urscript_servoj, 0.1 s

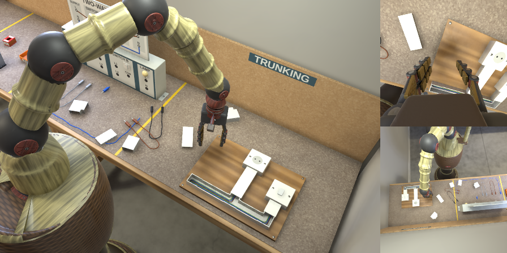R joints 24 36 29 86 0 29 -50, 577 -239 114, 0 -1 -100, 46 -89 1, 67. Torso joints 416. Base. Camera -166 -656 1176, 53 37 -76, 60 -80 3
servoj([0.4117, 0.6258, 0.5070, 1.5002, -0.0073, 0.4980, -0.8790])
rq_move(125)
set_torso([0.416])
set_base([0.000, 0.000, 0.0000])

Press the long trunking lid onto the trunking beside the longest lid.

servoj([0.3025, 0.6157, 0.5228, 1.5178, -0.0027, 0.4781, -0.8463])
set_base([0.000, 0.000, -0.0001])
